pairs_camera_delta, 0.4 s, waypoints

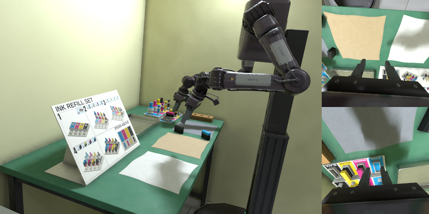R 96 19 1610, -36 86 37, -46 18 -87, 28. L 118 57 1152, -39 85 36, -40 19 -90, 55. Base. Camera 499, 9 -97 -25

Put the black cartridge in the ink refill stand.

R: position x=+16 y=+54 z=-151 rotation rx=-1.1 ry=+10.7 rz=+2.5 | L: position x=+0 y=+0 z=+0 | base forward=+0 left=+0 turn_left=+0.0
